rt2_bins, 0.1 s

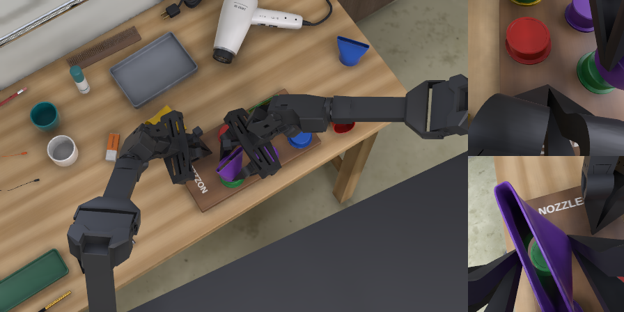R 354 98 66, -5 53 -85, 99 10 0, 48. L 419 129 26, -13 -57 -81, -97 24 -1, 0. Camera -127 276 1596, 31 -12 -94, -43 -90 -3

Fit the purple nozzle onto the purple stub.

0 128 128 131 128 128 129 108 128 128 128 128 128 128 255
